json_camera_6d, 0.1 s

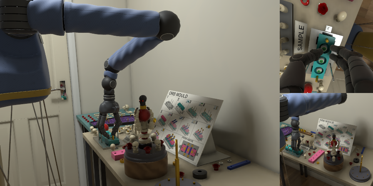R -159 212 1570, 0 99 13, -84 7 -54, 19, tips 0 -21 177, 15 20 178, -15 20 178. Base. Camera 505, -5 -99 -15
{"arm": {"position": [-0.159, 0.212, 1.570], "rotation": [0.548, 0.107, -0.830, -0.837, 0.070, -0.543], "gripper": 0.019, "thumb": [0.000, -0.021, 0.177], "index": [0.015, 0.020, 0.178], "middle": [-0.015, 0.020, 0.178]}, "base": [0.000, 0.000, 0.000]}

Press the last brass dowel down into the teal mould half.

{"arm": {"position": [-0.159, 0.217, 1.571], "rotation": [0.546, 0.106, -0.831, -0.838, 0.067, -0.541], "gripper": 0.020, "thumb": [0.000, -0.022, 0.177], "index": [0.015, 0.020, 0.178], "middle": [-0.015, 0.021, 0.178]}, "base": [0.000, 0.000, 0.000]}
